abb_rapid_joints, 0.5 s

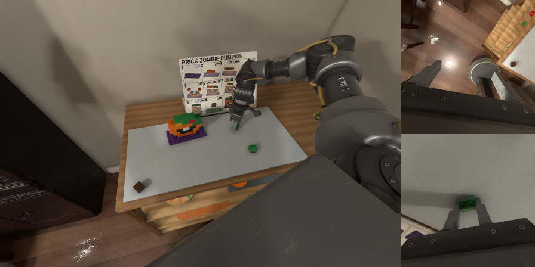R joints 96 55 -123 90 -62 3 93, 502 -471 25, 0 0 -100, -54 84 0, 31. L joints 146 39 -138 95 -81 40 131, 495 405 375, 0 0 -100, 0 -100 0, 110. Torso joints 683. Base. Head -30 50. Camera 117 -39 614, 56 -32 -77, -50 -87 0
T_ROB_R: MoveAbsJ [96.3,54.9,-123.1,90.3,-61.9,3.4,92.7], vmax, fine, tool0;
T_ROB_R: g_MoveTo 30.7;
T_ROB_L: MoveAbsJ [146.5,39.1,-138.0,95.2,-81.2,39.7,131.0], vmax, fine, tool0;
T_ROB_L: g_MoveTo 110.0;
Set_torso [682.5];
Set_base [0.0,0.0,0.0];
Set_head [-30.0,50.0];

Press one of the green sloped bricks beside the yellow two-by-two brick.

T_ROB_R: MoveAbsJ [107.6,55.0,-122.9,95.8,-70.5,8.0,91.8], vmax, fine, tool0;
T_ROB_R: g_MoveTo 0.0;
T_ROB_L: MoveAbsJ [146.4,39.2,-138.0,95.3,-81.1,39.6,131.1], vmax, fine, tool0;
Set_torso [683.5];
